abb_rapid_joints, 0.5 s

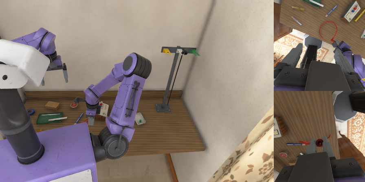R joints 153 28 14 128 125 43 -43, 412 -206 200, -1 11 -99, -94 34 5, 22. L joints 132 1 76 66 92 119 -157, 483 -63 466, 0 0 -100, 0 -100 0, 94. Torso joints 817. Base. Camera -275 -143 986, 70 -34 -63, -36 -93 10
T_ROB_R: MoveAbsJ [153.0,27.9,14.0,128.2,125.0,42.6,-43.0], vmax, fine, tool0;
T_ROB_R: g_MoveTo 21.6;
T_ROB_L: MoveAbsJ [131.6,0.7,76.5,66.1,91.8,118.7,-157.4], vmax, fine, tool0;
T_ROB_L: g_MoveTo 94.0;
Set_torso [817.2];
Set_base [0.0,0.0,0.0];

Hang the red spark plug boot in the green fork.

T_ROB_R: MoveAbsJ [172.0,34.7,9.9,129.9,129.5,57.0,-29.7], vmax, fine, tool0;
T_ROB_R: g_MoveTo 20.7;
T_ROB_L: MoveAbsJ [131.6,0.5,76.4,65.9,91.8,118.8,-157.5], vmax, fine, tool0;
